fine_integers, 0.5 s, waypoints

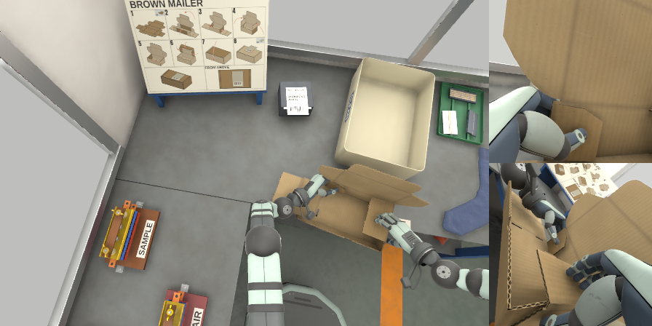R 480 -101 897, 25 20 -95, 74 59 32, 60, tips 12 4 105, 17 75 105, 3 78 105, -11 75 102. L 603 42 863, 10 -93 -36, -94 4 -35, 2, tips 14 -34 102, 17 -50 105, 3 -47 104, -10 -45 101. Base. Camera 304 302 1827, 32 6 -94, 17 -98 0
47971,-10071,89746,12942,26718,4360,5970,1211,436,10457,1735,7510,10542,273,7823,10501,-1098,7451,10235,60333,4199,86271,13220,-17518,12932,223,1418,-3369,10174,1672,-4986,10529,323,-4718,10426,-1013,-4481,10141,0,0,0

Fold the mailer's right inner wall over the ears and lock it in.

46411,-9768,89618,15781,25848,3139,6800,1250,-108,10454,1737,8038,10541,411,8015,10585,-1041,8066,10236,60250,4037,85865,13309,-17510,12935,0,1284,-4511,9777,1672,-3985,10229,323,-4317,10326,-1058,-4311,10073,-8,1,1
